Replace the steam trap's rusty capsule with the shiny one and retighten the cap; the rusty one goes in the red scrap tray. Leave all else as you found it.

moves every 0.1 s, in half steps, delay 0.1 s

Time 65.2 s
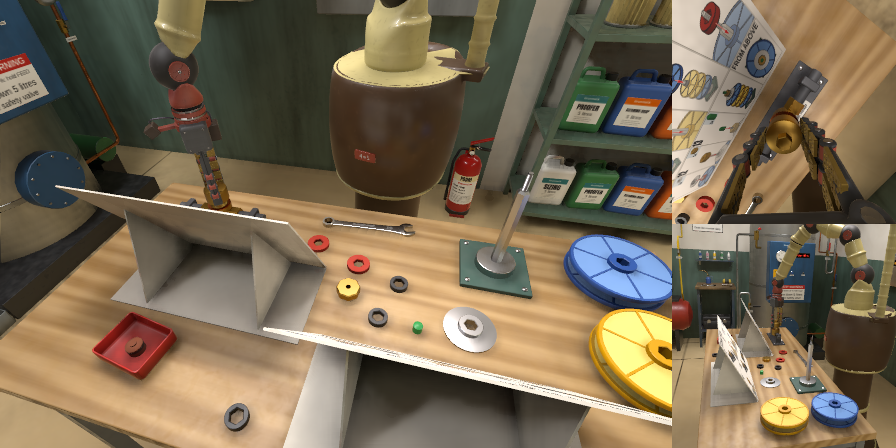C541 R423616412500600500466500594052e470457442

R504508501
hold
R504498501
hold
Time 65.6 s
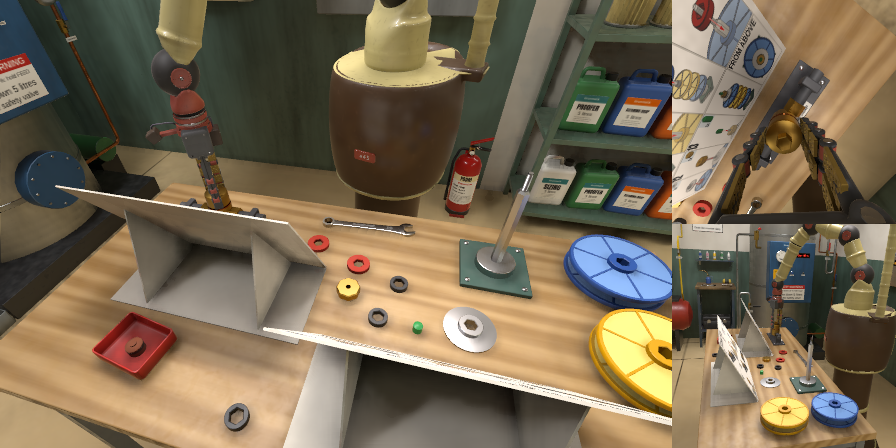C541 R423618412500600500466500594052e469459441

hold
R504498501500528500500
R504498501500560500500
R504498501500588500500
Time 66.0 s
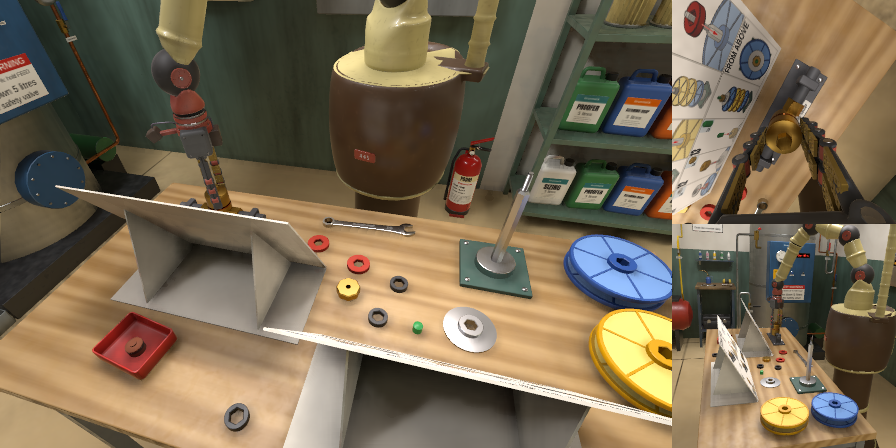C541 R423618412500600500479500598052e469459441

R504498501500606500500
R504498501500616500500
R504498501500618500500
R504498501500616500500
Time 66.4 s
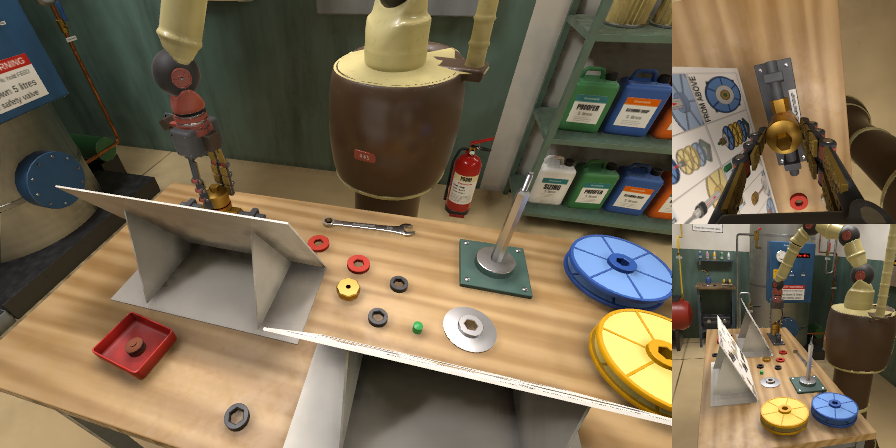C541 R423618412500600500551500586052e469459441

R504498501500616500500
R504498501500616500500
R504498501500618500500
R504498501500618500500
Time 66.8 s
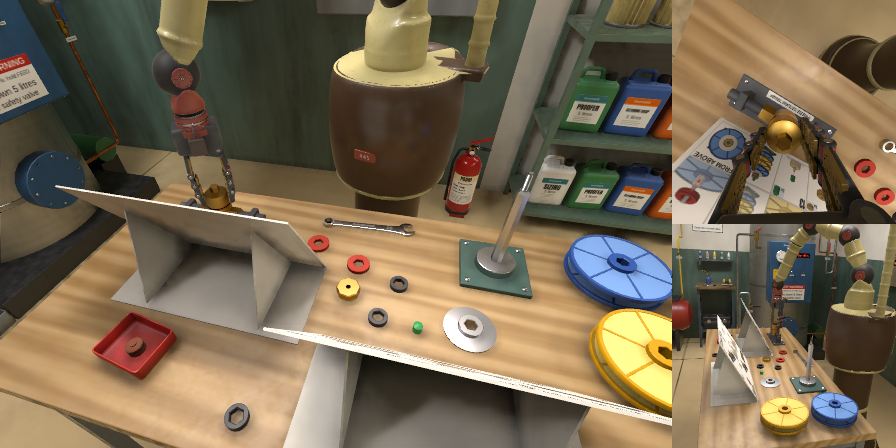C541 R423618412500600500598500521052e469459441

R504498501501618498500
R504498501501616498500
R504498501500616500500
R504498501498616499500
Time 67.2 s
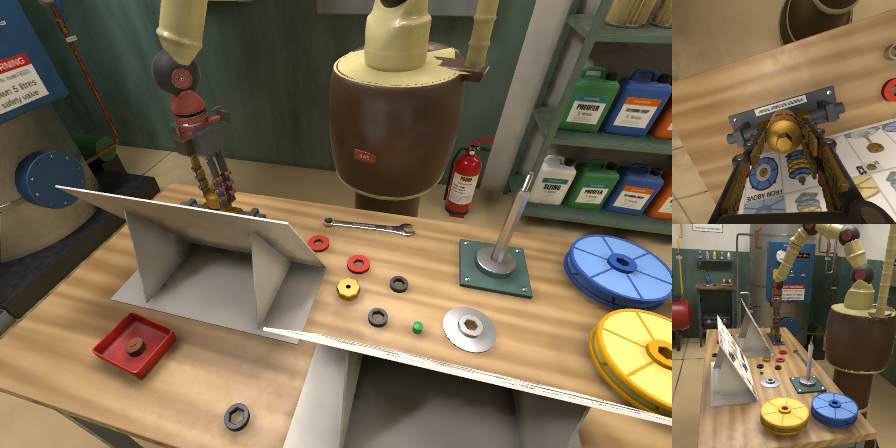C541 R423618412500600501582501442052e469459441

R504498501498618499500
R504498501498618499500
R504498501498616499500
R504498501498616499500
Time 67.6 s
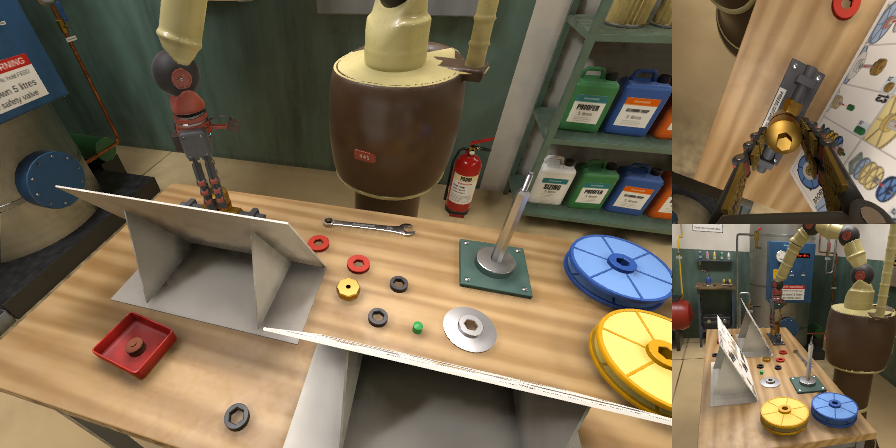C541 R423618412500600500512500401052e469459441

R504498501498616499500
R504496501498616499500
R504496501500616500500
R504496501500616500500
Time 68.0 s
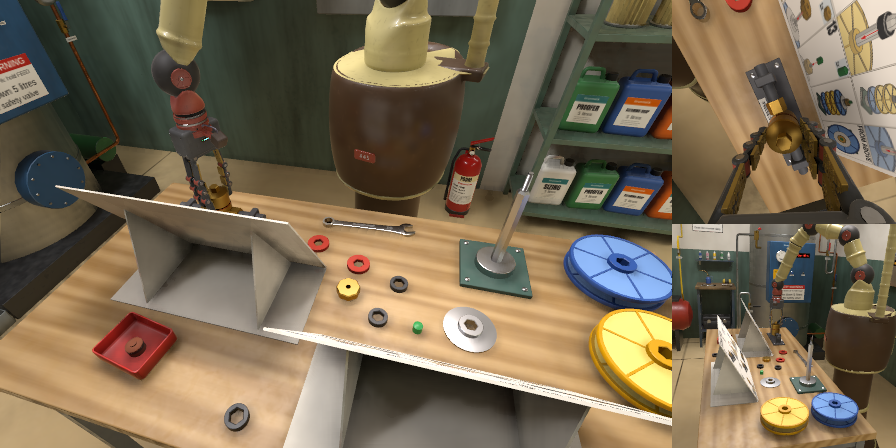C541 R423618412500600500435500424052e469459441

R504496501500616500500
R504496501500616500500
R504496501500614500500
R504496501500600500500
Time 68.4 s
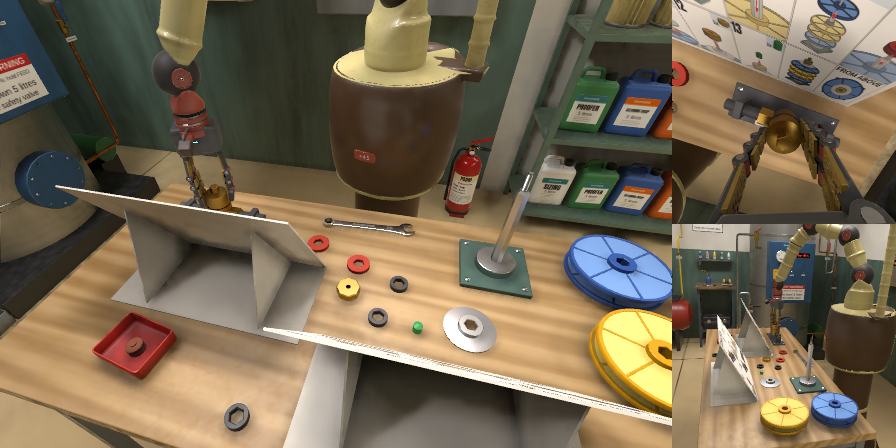C541 R423618412500600500400500497052e469459441

R504498501500578500514
R504498501500546500510
hold
hold
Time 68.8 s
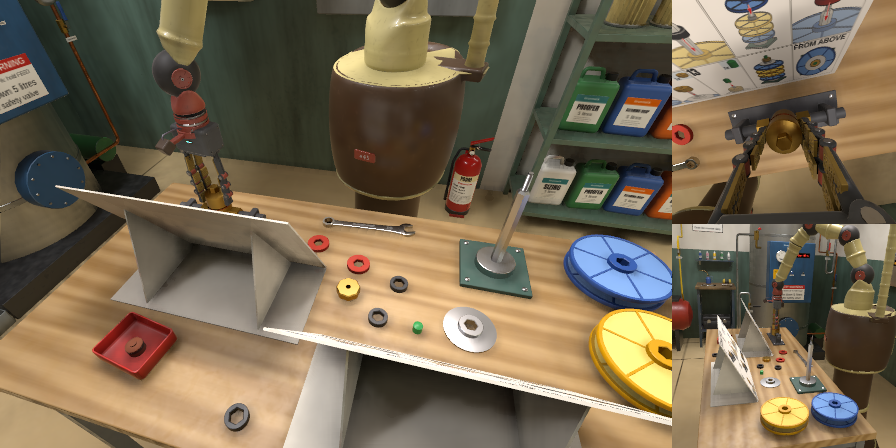C541 R423618412500600500410500543052e469459441

hold
hold
hold
hold
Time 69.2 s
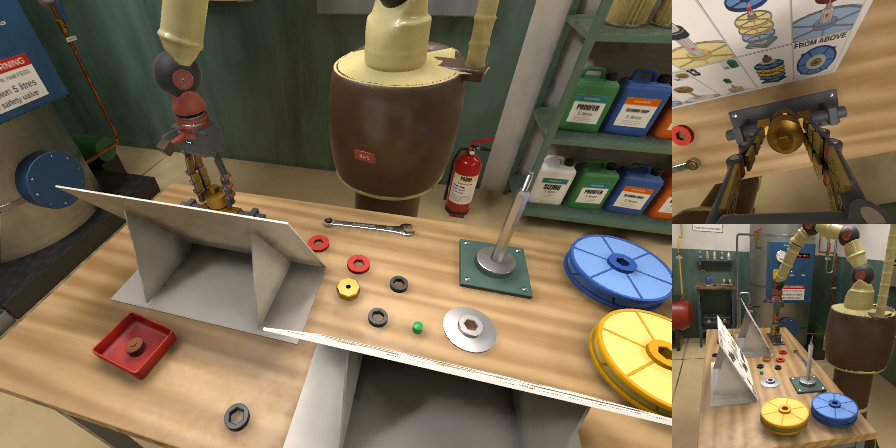C541 R423619412500600500409500542062e469459441

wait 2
R502496501500472500500
R502496501500440500500
R502496501500410500500
R502496501500394500500
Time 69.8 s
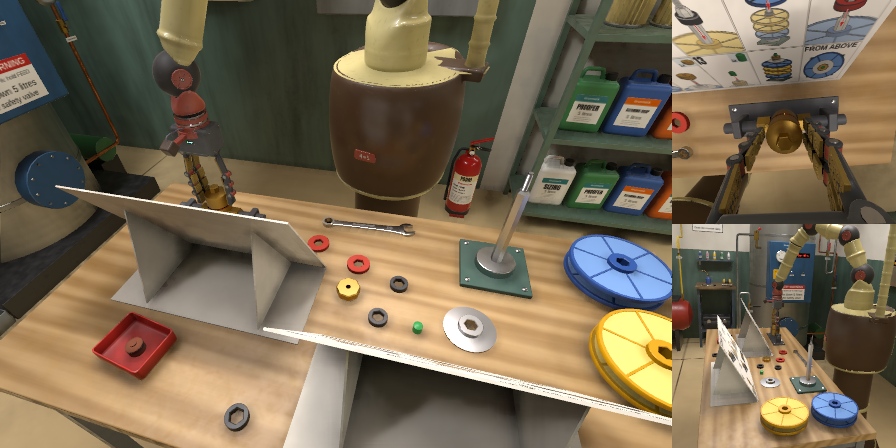C541 R423619412500600500403500524062e468459441

R504496501499386502500
R504496501497384500500
R503496502500384500500
R502496501500384500500
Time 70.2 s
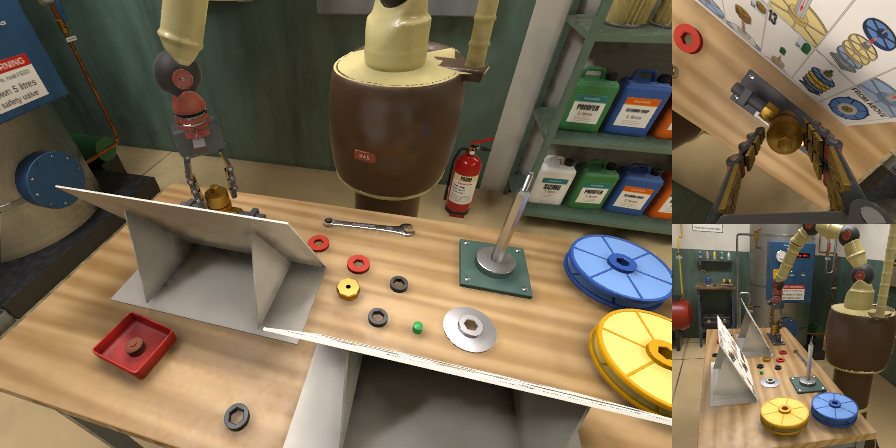C541 R423619412500600500415500448062e469459441

R502498501500386500500
R502498501500386500500
R502496501500384500500
R503496500500384500500
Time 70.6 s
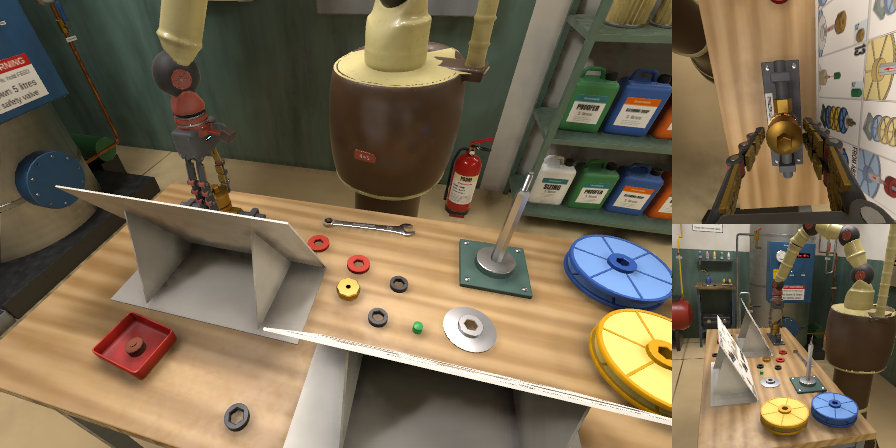C541 R423619413500600500481500402062e468459441

R503496500499384502500
R503496502499384502500
R503496502500386500500
R502496501500386500500
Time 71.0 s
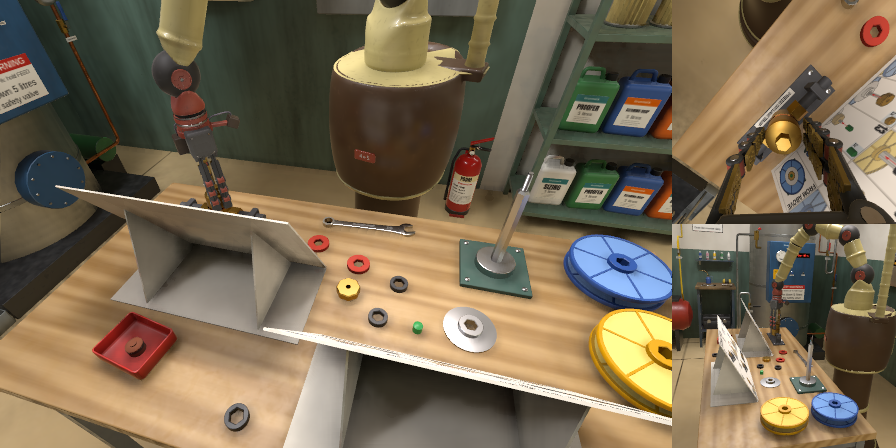C541 R423619412500600500560500420062e469459441

R503498500500384500500
R503498500499384502500
R504496501499384502500
R502496501500384500500
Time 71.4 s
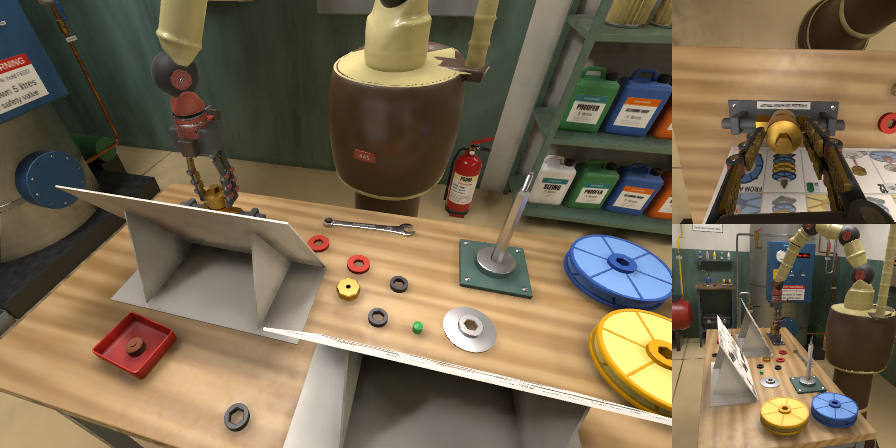C541 R423619412500600500599500490062e469459441

R502496501500386500500
R502498501500386500500
R503496502499384502500
R504496501499384502500
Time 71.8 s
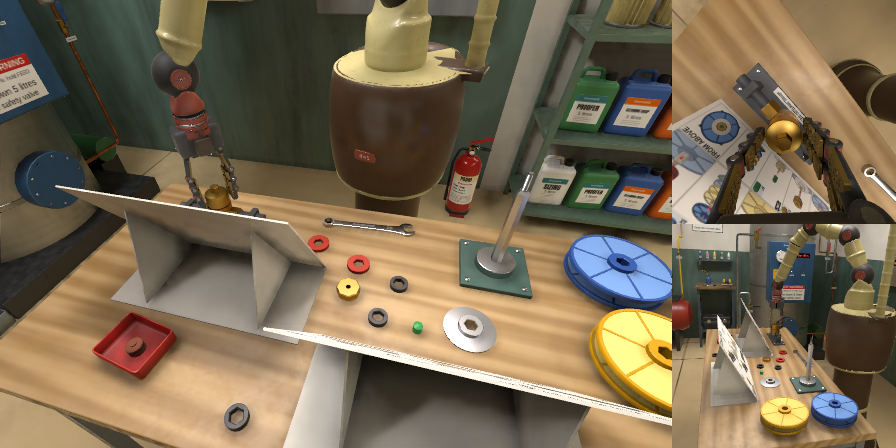C541 R423619412500600500575499566062e469459441

R504496501499386502500
R503496500500388500500
R502498501500402500500
R502498501500422500500
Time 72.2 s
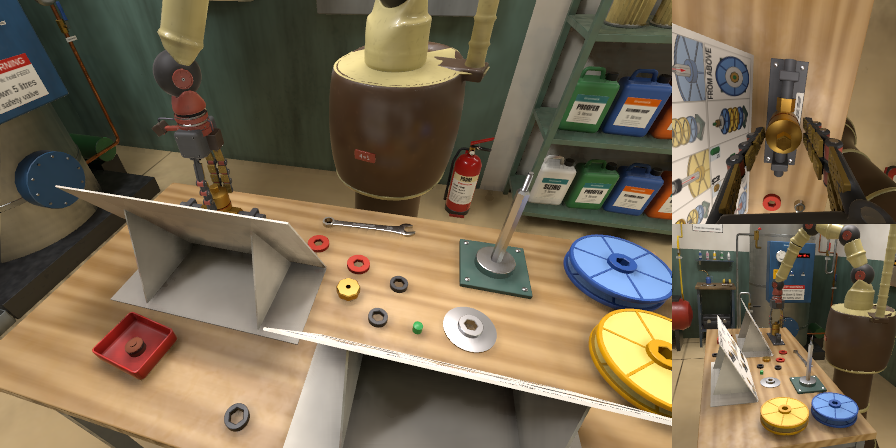C541 R423618412500600500502500600062e469459441

R503498502500454500500
hold
hold
R503496500500500500460
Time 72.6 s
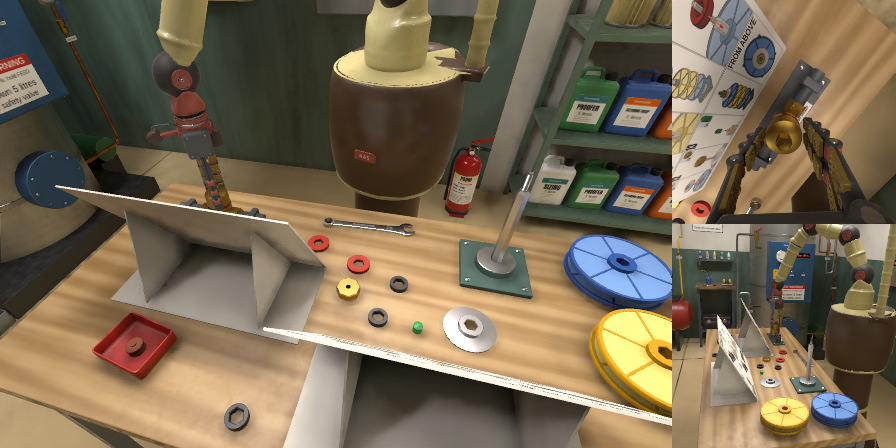C541 R423619412500600500465500594062e469459441

R503496500500500500460
R502496501500500500460
hold
R503496502499500502460
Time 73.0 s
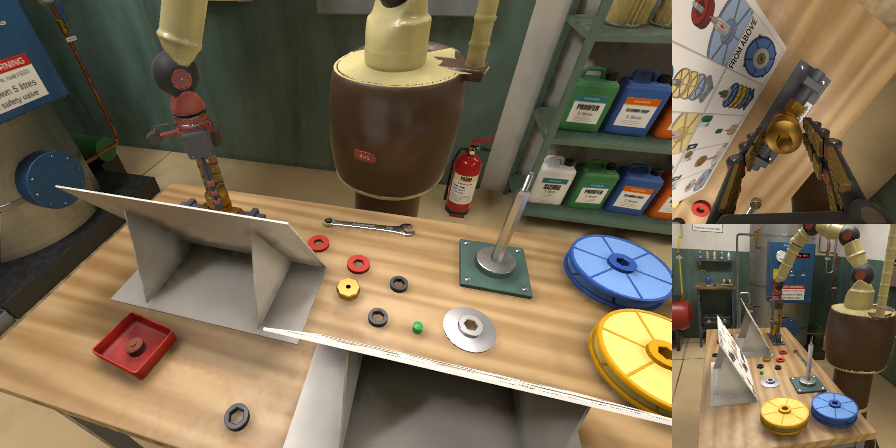C541 R423619412500600500465500594060e469459441

R504496501499500502460
R503496502500500500490
R503496502500502500490
R503496502500506500490
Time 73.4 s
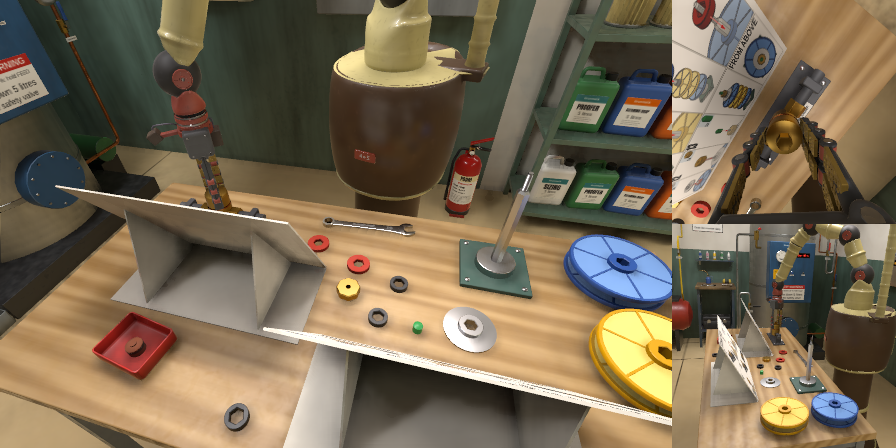C541 R423619412500600500465500594052e469459441

R503496502500530500500
R503496502500558500500
R503496502500586500500
R503496502500606500500
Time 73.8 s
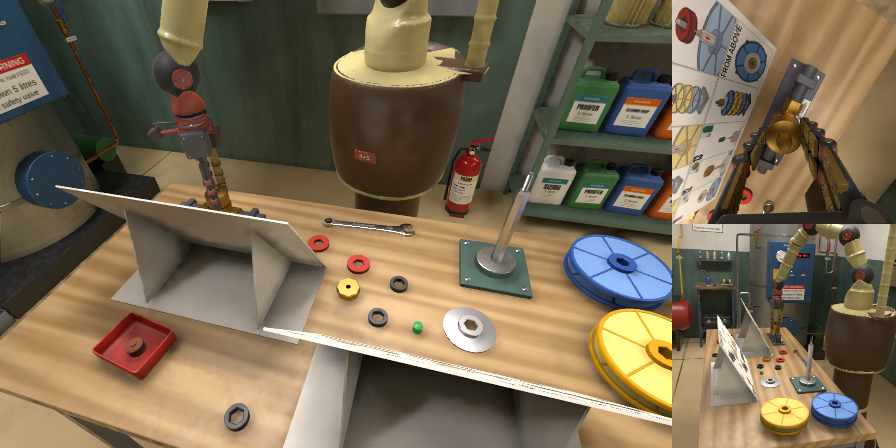C541 R423619412500600500485500599052e469459441

R503496502501616498500
R503496502501616498500
R503496502501616498500
R504496501501616498500
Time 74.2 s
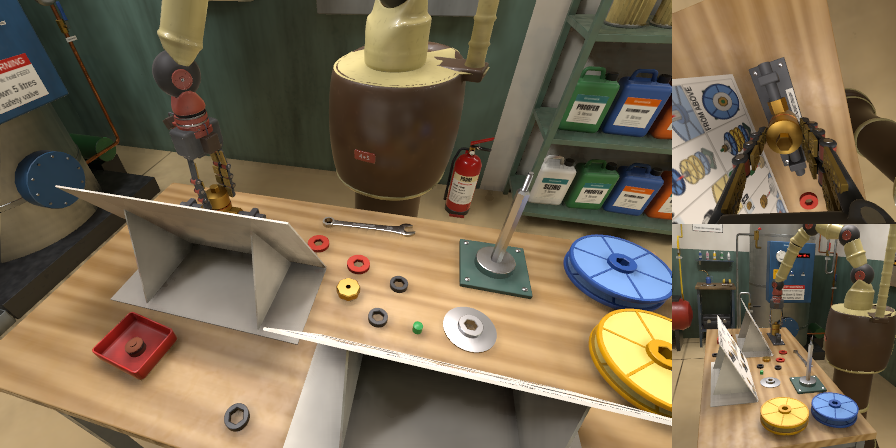C541 R422619412500600500560500580052e469459441

R504496501501616498500
R504496501501616498500
R504496501501616498500
R504496501500616497500
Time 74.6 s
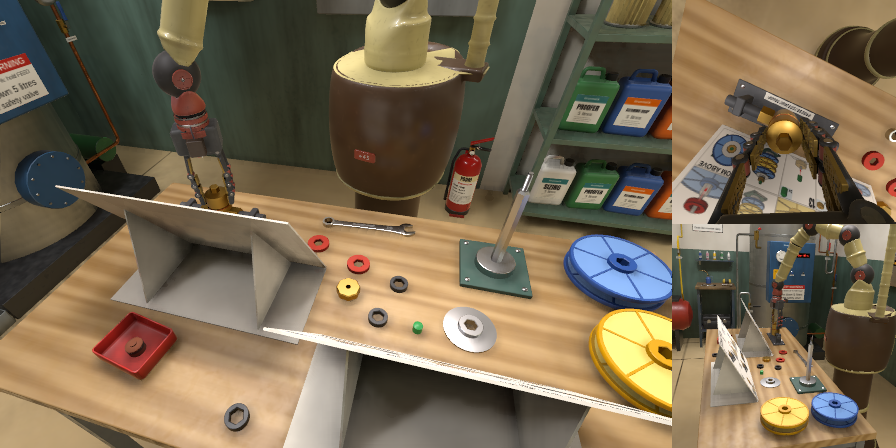C541 R422619412499600500599501510052e469459441

R504496501498616499500
R504496501498616499500
R504496501498616499500
R504496501498616499500
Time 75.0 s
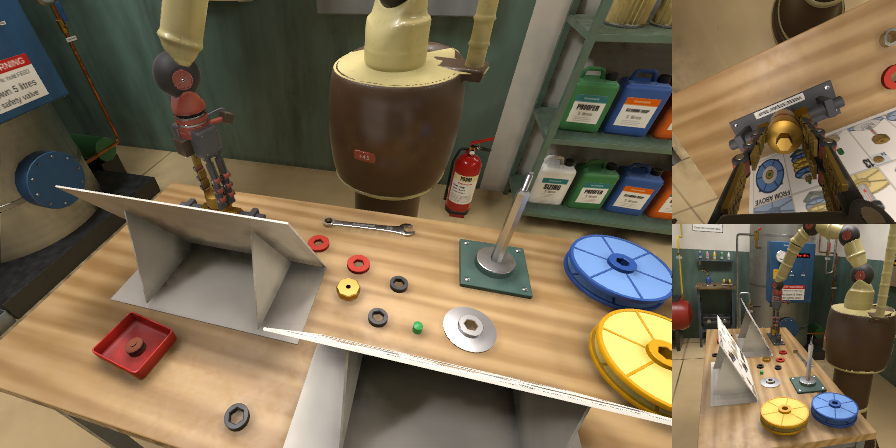C541 R422619413499600500575501433052e469459441

R504496501498616499500
R503496500498616499500
R503496500498616499500
R503496500498616499500
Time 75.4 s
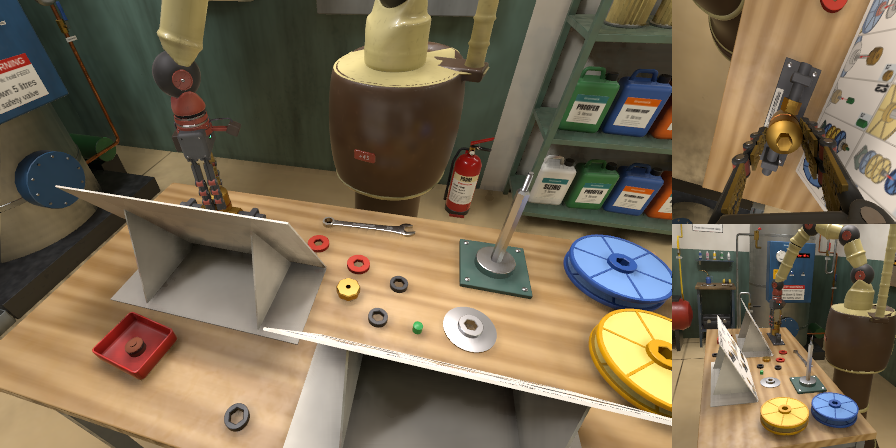C541 R423619413500600501501501400052e469459441

R503496500498614499500
R503496500498614499500
R503496500500616500500
R503496500500616500500
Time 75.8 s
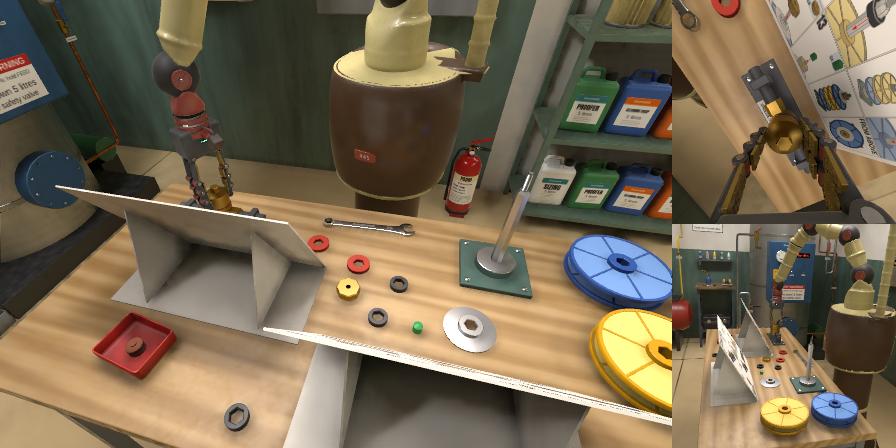C541 R423619413500600500427500431052e469459441

R503496500500616500500
R503496500500612500500
R502496501500598500500
R502496501500578500515
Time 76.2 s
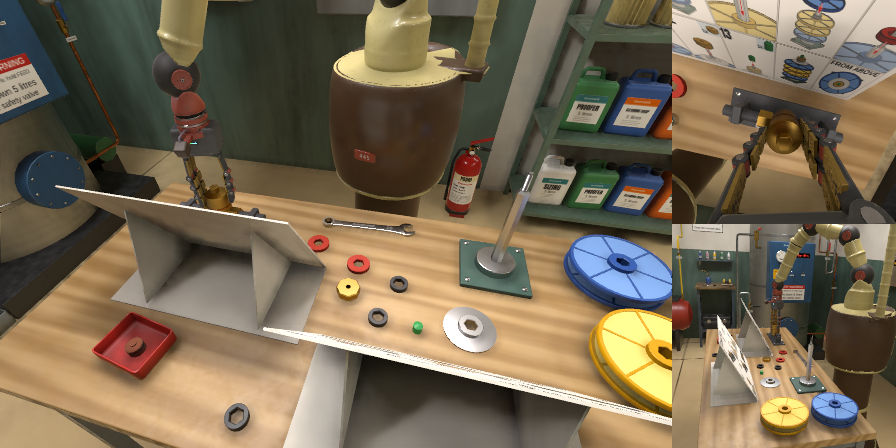C541 R423619412500600500400500507052e469459441

R502496501500546500510
R502496501500518500500
hold
hold
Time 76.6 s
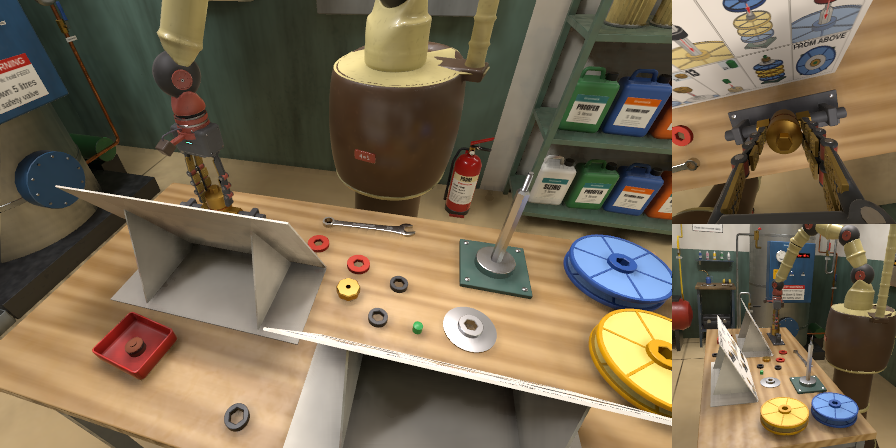C541 R423619412500600500410500543057e468459441

hold
hold
hold
R504496501500472500500
R504496501500442500500
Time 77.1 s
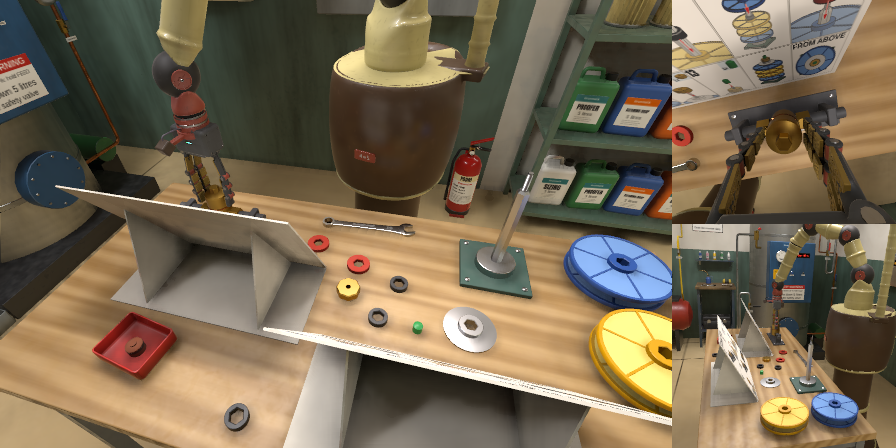C541 R423619412500600500409500541062e468459441

R503496500500414500500
R502498501499398502500
R502498501499390502500
R503496502500390500500
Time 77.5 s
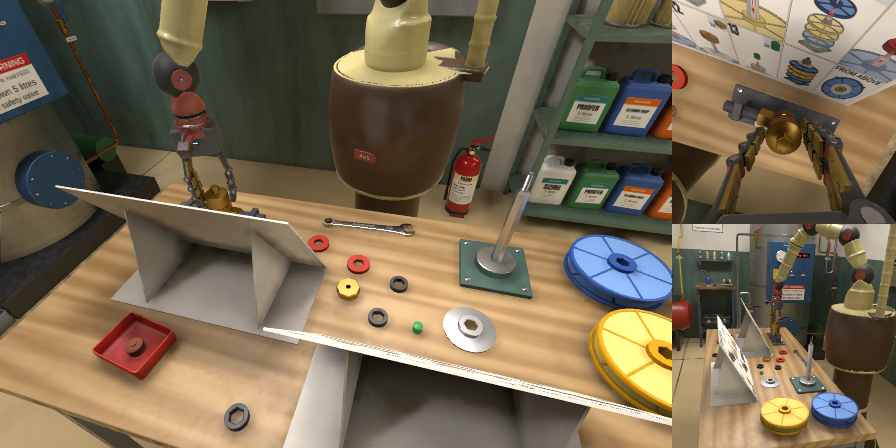C541 R423619412500600500402500479062e469459441

R502496501500390500500
R503496502500388500500
R504498501500388500500
R504496501500388500500
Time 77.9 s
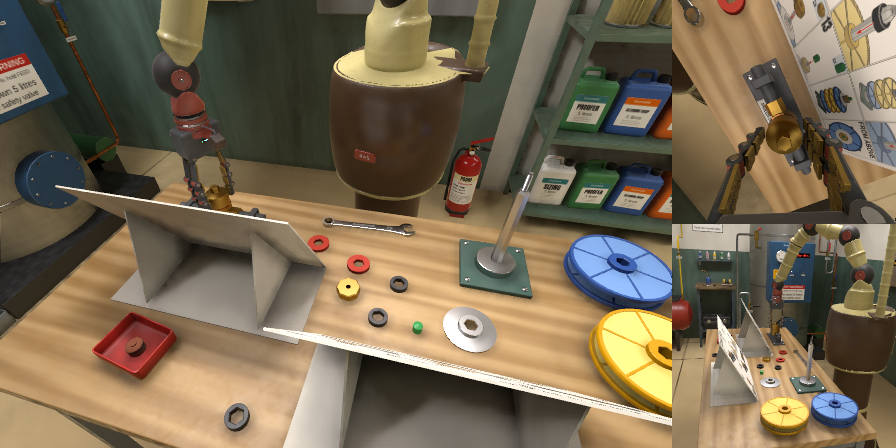C541 R423619412500600500447500415062e468459441

R503496502500390500500
R502496501500390500500
R502498501500390500500
R503498500499388502500
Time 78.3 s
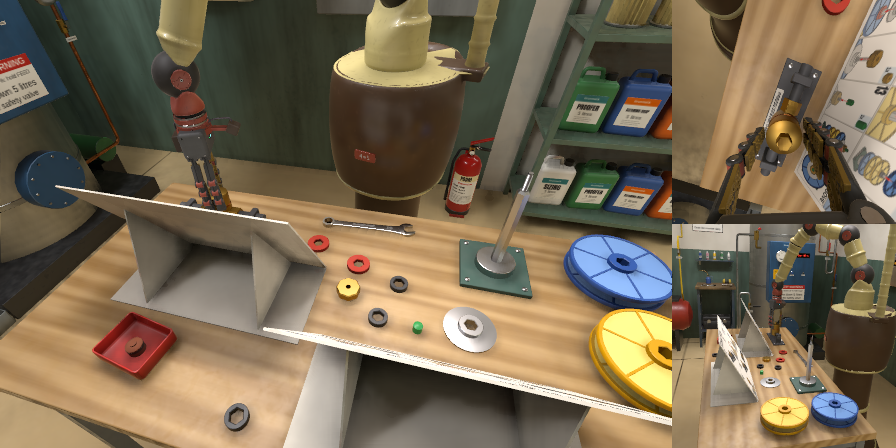C541 R423619412501600500523500403062e469459441

R503496500499388502500
R503496502500390500500
R503496502500390500500
R502496501500390500500
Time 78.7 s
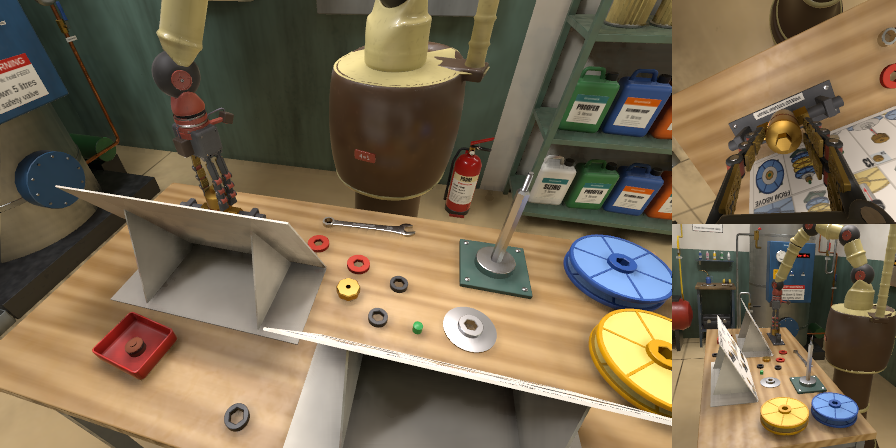C541 R423619413500600500586500449062e469459441

R503496500500388500500
R503498500500388500500
R503498500499390502500
R502496501499390502500
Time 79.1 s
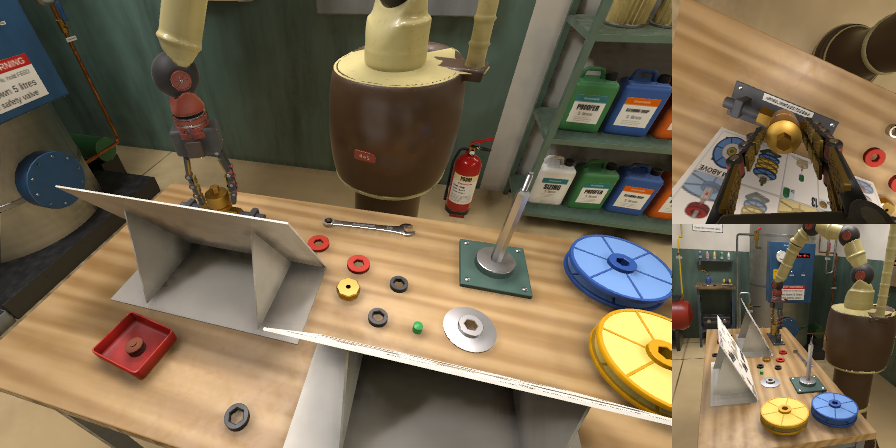C541 R423619412500600501596499526062e469460441

R503496502499388502500
R503496502500388500500
R504496501500390500500
R503496500500392500500
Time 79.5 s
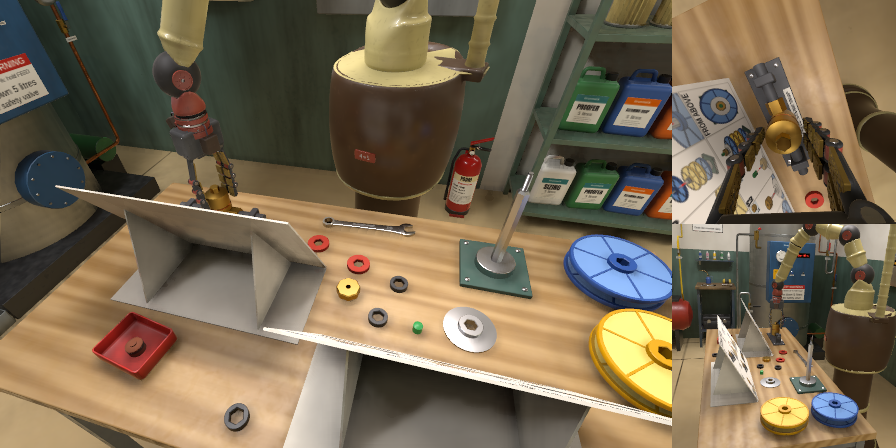C541 R423619413500600500549500587062e469459441

R503496500500406500500
R502496501500426500500
R502496501499456502500
hold
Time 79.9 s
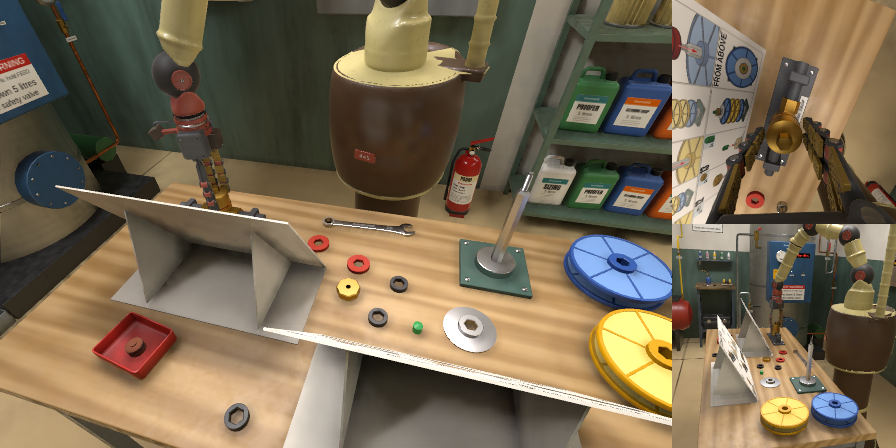C541 R423619412500600500489500599062e469459441

R504498501500498500500
R504496501500502500460
R502496501500502500460
R502496501500500500460
